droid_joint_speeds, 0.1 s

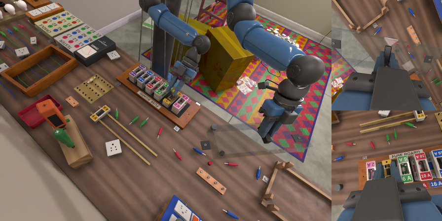R joints -53 28 63 -45 -85 85, 529 125 951, 61 -35 -71, -50 -87 0, 24. L joints 22 45 60 2 -86 -5, 709 458 1054, 32 9 -94, 27 -96 0, 18. Torso joints 782. Base. Camera 1002 107 1529, -53 1 -85, -16 98 11

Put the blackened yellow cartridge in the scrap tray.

[0.00, 0.08, -0.49, -0.04, 0.30, 0.21, 0.74, 0.01, 0.00, 0.01, 0.00, 0.00, 0.00, 1.00, 0.000, 0.000, 0.000, 0.00]
